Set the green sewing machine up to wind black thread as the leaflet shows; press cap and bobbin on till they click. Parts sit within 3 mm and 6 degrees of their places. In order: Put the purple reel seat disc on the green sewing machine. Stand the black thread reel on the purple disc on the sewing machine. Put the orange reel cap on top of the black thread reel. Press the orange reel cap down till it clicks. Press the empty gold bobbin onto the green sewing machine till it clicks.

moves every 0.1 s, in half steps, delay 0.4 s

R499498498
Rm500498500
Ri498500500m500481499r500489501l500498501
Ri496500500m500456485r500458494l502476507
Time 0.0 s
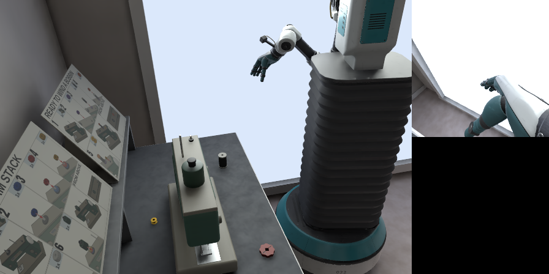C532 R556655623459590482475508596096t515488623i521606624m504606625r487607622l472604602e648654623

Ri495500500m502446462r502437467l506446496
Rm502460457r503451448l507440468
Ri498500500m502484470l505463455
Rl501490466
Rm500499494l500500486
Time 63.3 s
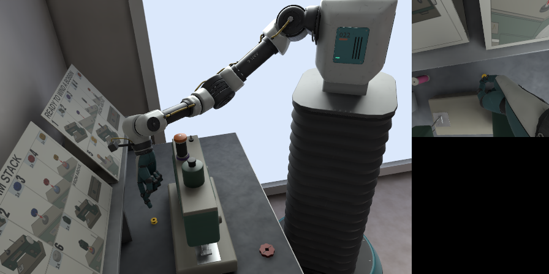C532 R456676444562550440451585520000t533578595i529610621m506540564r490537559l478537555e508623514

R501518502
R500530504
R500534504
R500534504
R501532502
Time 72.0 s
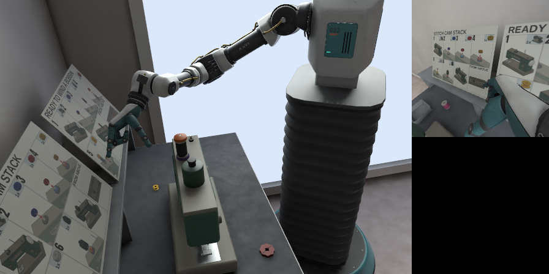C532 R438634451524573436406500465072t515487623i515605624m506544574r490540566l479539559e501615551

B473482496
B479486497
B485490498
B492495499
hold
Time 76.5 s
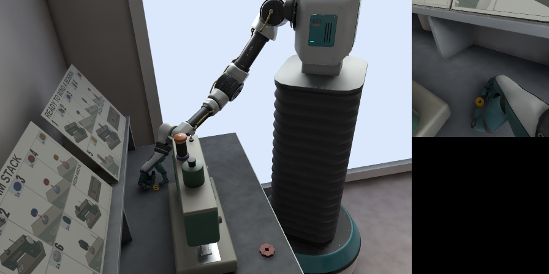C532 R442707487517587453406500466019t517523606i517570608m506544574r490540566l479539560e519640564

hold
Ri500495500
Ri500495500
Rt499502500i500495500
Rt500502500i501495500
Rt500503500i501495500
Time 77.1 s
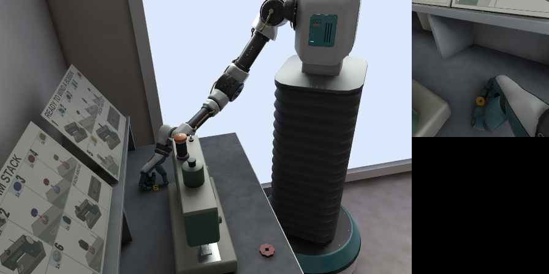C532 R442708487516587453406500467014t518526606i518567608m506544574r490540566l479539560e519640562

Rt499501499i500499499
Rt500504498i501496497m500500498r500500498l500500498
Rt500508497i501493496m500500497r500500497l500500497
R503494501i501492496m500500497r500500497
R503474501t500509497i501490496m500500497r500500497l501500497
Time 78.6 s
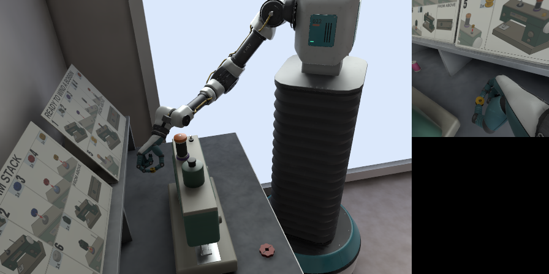C532 R443684487521579442406500466007t519531607i518561608m506544566r491540558l479539553e515636579

R537390490r500501499
R547394487503500501500r500502499
R557402485505502502500
R572414484512502503500
R585430485519500507500
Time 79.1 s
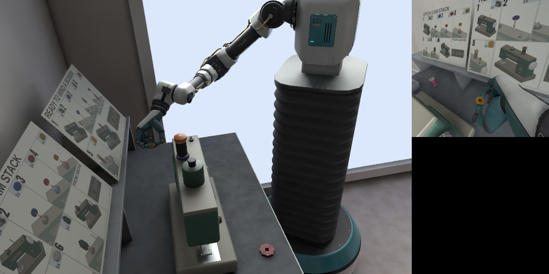C532 R448656484523575438406500465007t518531607i518561608m506545563r490542557l478541551e507626590

R594464485521500508500
R594496485521500508500
R578522484516500506500
R554532484510500502500
R528524489t500507496i502491495l500501500
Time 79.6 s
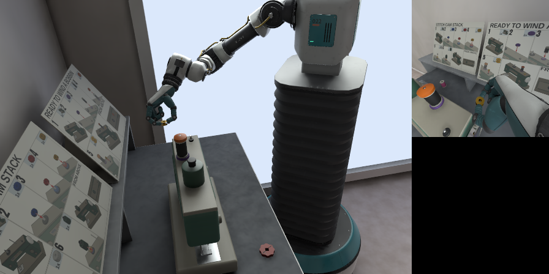C532 R463634482520580443406500466007t518531607i518561608m506545563r490543556l478541551e503622590

R511510495t499504497i501494497m500500499
Rt499503498i501495498
Rm500500501
Rm500500501r500499501
R504496498l501499501
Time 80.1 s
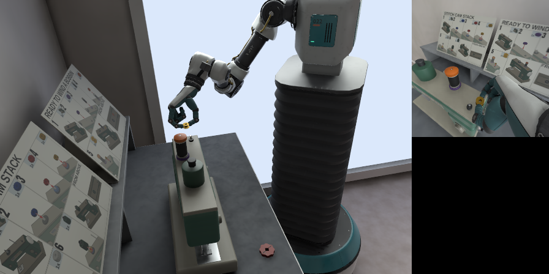C532 R479638479517586453406500467007t518531607i518561608m506545563r490543556l478542551e521641573

hold
R501496497
hold
hold
hold
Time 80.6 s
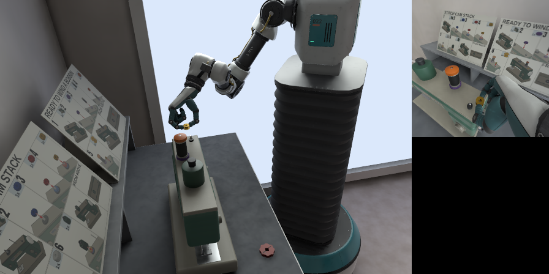C532 R479638478517586453406500467007t518531607i518562609m506545563r490543557l478542551e521641572

R511500486
R519502474
R521506468
R516512477
R508514490
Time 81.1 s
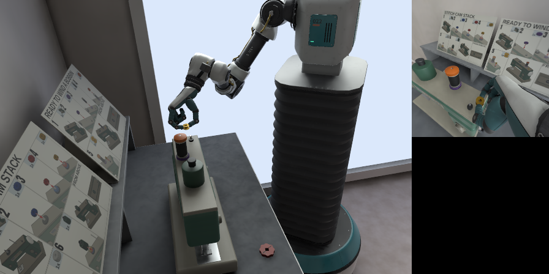C532 R479638478517587453406500467007t518531607i518562609m506545563r490543557l478541552e521641572

R504512498
R503510501
R502510499
hold
Rt500503498i500494497
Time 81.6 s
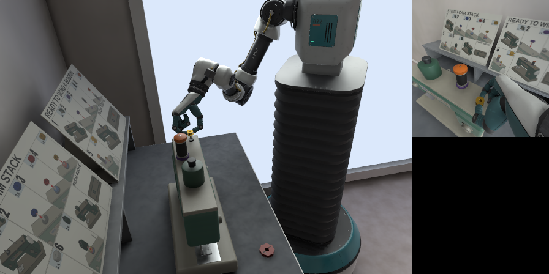C532 R482641473517587453406500467007t518531607i518562609m506545563r490543557l478541552e529645563

hold
hold
Ri501495497
Rt500504498i501494497
R502502499t500506497i502492496
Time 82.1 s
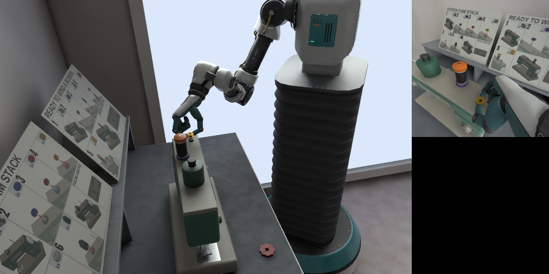C532 R482643473517586453406500467007t518531607i518561608m506545563r490543557l478541552e530646563

R502506499
R502508499t500508496i502491495r500501499l500501499
R502510499t500507496i501491496
R502510499
R502510499m500500499
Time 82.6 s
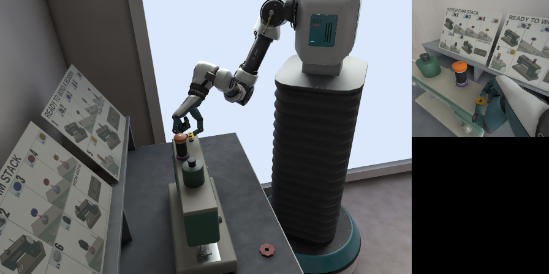C532 R482644473517586453406500467007t518531607i518561608m506545563r490543557l478541552e530646563

R502512499
R502516499t499509495i502489495
R502518499t499511495i502488494
R502522499t499513494i502486493
R502526499t499514493i503485492
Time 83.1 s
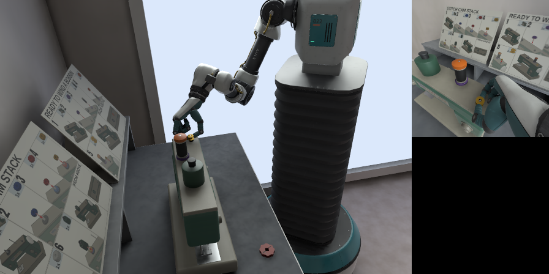C532 R482645473517586452406500467007t519531607i518561608m506545563r490543556l478542551e531647564

R502530499t500516492i504484492
R500500496500500500500
R501498497504500498500
hold
hold
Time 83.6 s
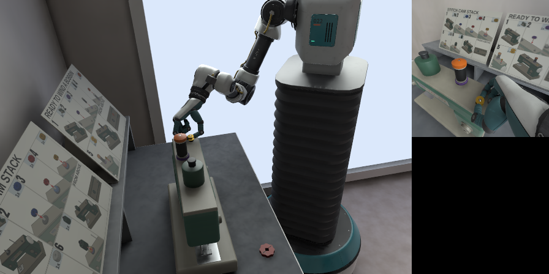C532 R482646473516586451406498466007t520531606i518561607m506545562r490543556l478542551e531647565

hold
hold
R502498499500500500500
hold
hold
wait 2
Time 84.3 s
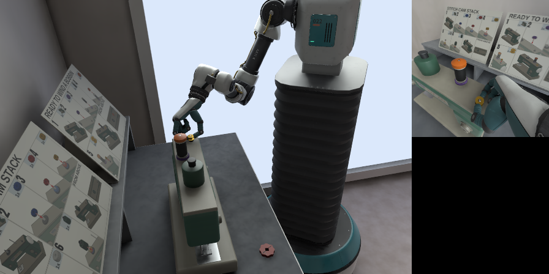C532 R482646473516586452406499466007t521530607i518560607m506545562r490543556l478542551e531647565

Rt499509496i501492496
Rt500500499i500499500
Rt500498500i500502500
Rt500495501i499504500
Rt498492500i499510500m500499503r500499502l500499501
Rt497492500i499509500m500499507r500498506l501497503
Rt497498499i499505500m500499508r500499504l500499504
Rm500500506r500497504l500499503
R502486504t499502499m500500505r500498504l500499505
R500468513502500499500
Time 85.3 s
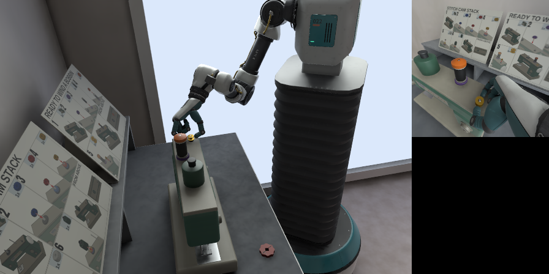C532 R482646473516586452406499466017t520523607i517568608m506544564r490543557l478541551e531647565

R499440522499504498500l501500504
R501414530494510496500r500500502
R513400527491514495500t498490504i498512505
R527394516492516497500t498486512i498519516r500501501
R533404505495514498500t498483516
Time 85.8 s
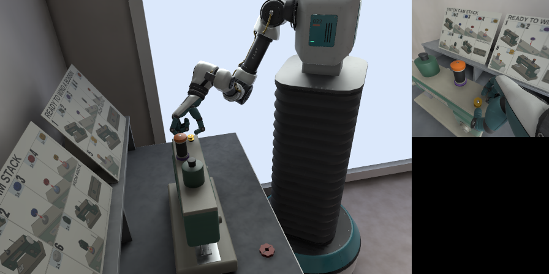C532 R482642475517587453406500467019t517523606i517570608m506543573r490540564l478539558e529646566

R531420501499512498500
R521444502
hold
R503492501500502500500
hold
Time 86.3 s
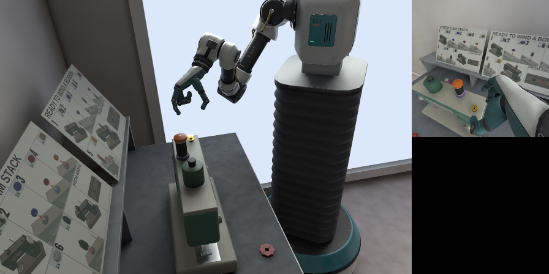C532 R485619479513583446402500478044t515507621i515590623m506544574r490540566l479539560e522641561

hold
R504496498
hold
hold
hold
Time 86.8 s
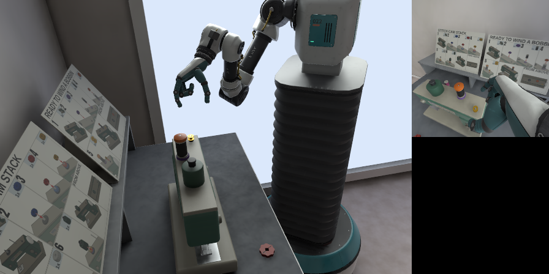C532 R487614480512583446402501481047t515504623i515589624m506544574r490540566l479539560e524641552

hold
hold
hold
hold
hold
